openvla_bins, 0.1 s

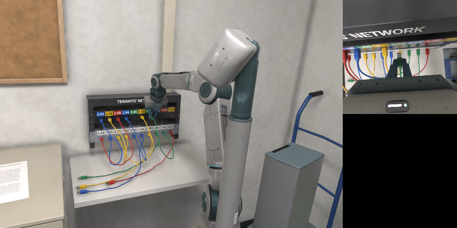R -99 12 1375, -21 74 63, 92 -6 38, 13. Base. Camera 660, 5 -95 -30

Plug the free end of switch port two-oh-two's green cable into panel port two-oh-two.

128 128 129 128 128 128 0 128 128 128
